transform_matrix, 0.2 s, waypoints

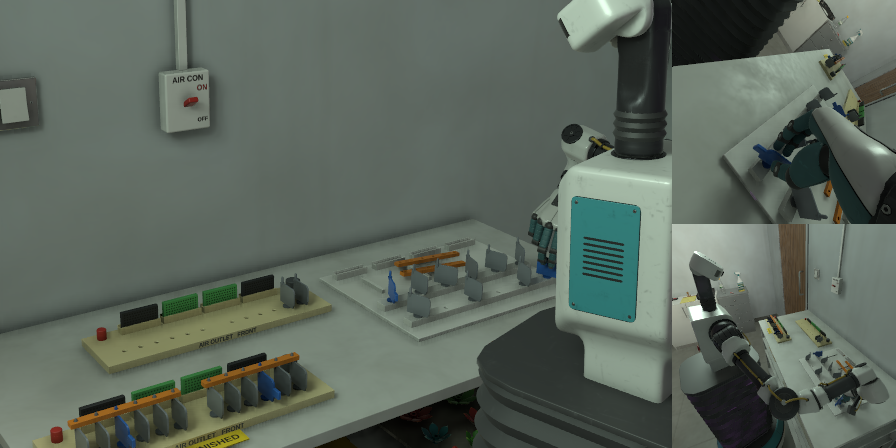R 381 -512 63, 13 8 -99, -10 99 6, 12, tips 15 33 124, 24 61 125, 6 60 125, -10 40 66, -22 39 60. Base. Camera -466 1189 822, 60 -72 -35, -76 -65 2
matrix: -0.987 -0.097 0.131 0.381 -0.088 0.993 0.076 -0.512 -0.138 0.063 -0.988 0.063; gripper: 0.012; thumb: 0.015 0.033 0.124; index: 0.024 0.061 0.125; middle: 0.006 0.060 0.125; ring: -0.010 0.040 0.066; little: -0.022 0.039 0.060
base: 0.000 0.000 0.000

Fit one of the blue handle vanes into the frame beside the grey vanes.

matrix: -0.987 -0.097 0.131 0.380 -0.088 0.993 0.075 -0.512 -0.138 0.063 -0.988 0.064; gripper: 0.013; index: 0.024 0.060 0.125; ring: -0.010 0.041 0.065; little: -0.021 0.039 0.060
